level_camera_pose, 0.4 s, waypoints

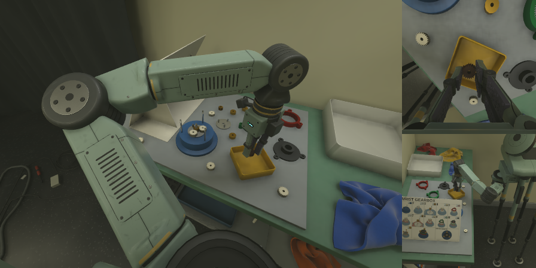R 151 369 304, -1 100 1, 83 0 56, 23. Base. Head 18 45. Camera 459, 0 71 71, 100 0 0
R538592326499600501583500556023 B500500500 E500500

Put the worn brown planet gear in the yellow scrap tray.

R540593324500600500584500555015
